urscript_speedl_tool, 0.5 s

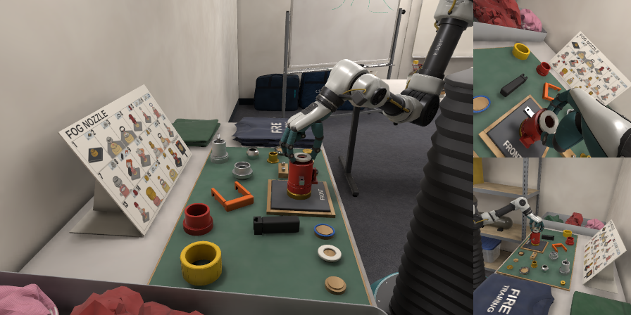R 163 346 761, -3 100 0, -99 -3 -15, 41, tips 15 17 124, 23 73 126, 6 73 125, -10 43 56, -22 42 51. Base. Camera 490, -1 42 91, 100 2 0

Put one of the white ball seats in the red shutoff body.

speedl(in_tool([-0.001, 0.002, -0.001, 0.00, 0.00, 0.00]), a=5)
rq_move(185)
set_thumb([0.000, 0.000, 0.000])
set_index([0.000, 0.000, 0.000])
set_middle([0.000, 0.000, 0.000])
set_ring([0.000, 0.000, 0.000])
set_little([0.000, 0.000, 0.000])
set_base([0.000, 0.000, 0.000])
